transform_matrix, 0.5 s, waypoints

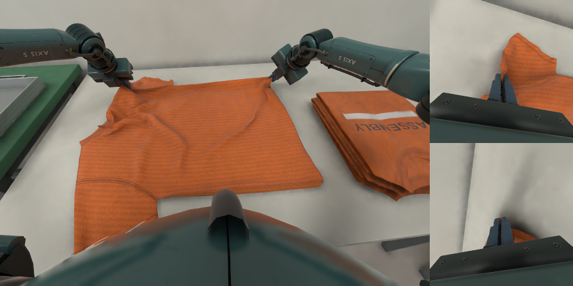R 733 -184 852, 59 22 -78, -52 -63 -58, 4. L 642 346 852, 49 7 -87, 16 -99 2, 5. Base. Head 3 50. Camera 106 4 1201, 64 3 -77, 5 -100 0
right matrix: 0.616 -0.520 0.592 0.733 -0.743 -0.632 0.220 -0.184 0.260 -0.575 -0.776 0.852; gripper: 0.004
left matrix: 0.854 0.164 0.494 0.642 0.150 -0.986 0.069 0.346 0.498 0.015 -0.867 0.852; gripper: 0.005
base: 0.000 0.000 0.000
head: 0.053 0.872

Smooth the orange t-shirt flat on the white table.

right matrix: 0.621 -0.533 0.575 0.703 -0.743 -0.633 0.217 -0.186 0.248 -0.562 -0.789 0.928; gripper: 0.001
left matrix: 0.809 0.161 0.566 0.610 0.137 -0.987 0.085 0.346 0.572 0.009 -0.820 0.939; gripper: 0.007
base: 0.000 0.000 -0.001
head: 0.053 0.869
